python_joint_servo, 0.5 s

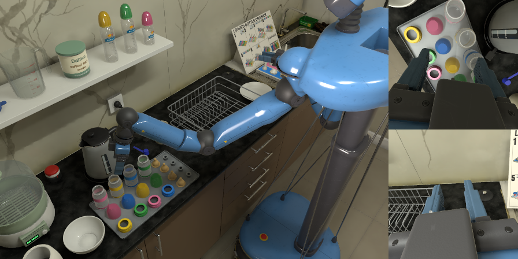R joints 23 -13 144 42 -57 -31, 498 -256 274, 97 20 -12, 20 -98 0, 36. L joints 53 51 76 -1 -110 2, 471 733 231, 17 24 -96, 82 -57 0, 74. Torso joints 671. Base. Camera -331 1143 1152, 52 -54 -66, -73 -69 -1
right.servo_j([0.401, -0.233, 2.510, 0.731, -0.994, -0.536])
right.gripper.move(0.036)
left.servo_j([0.919, 0.888, 1.326, -0.010, -1.912, 0.037])
left.gripper.move(0.074)
torso.move(0.671)
base.move(0.000, 0.000, 0.000)

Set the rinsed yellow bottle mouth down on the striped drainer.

right.servo_j([0.400, -0.223, 2.520, 0.723, -1.008, -0.520])
left.servo_j([0.919, 0.895, 1.327, -0.011, -1.920, 0.037])
torso.move(0.653)
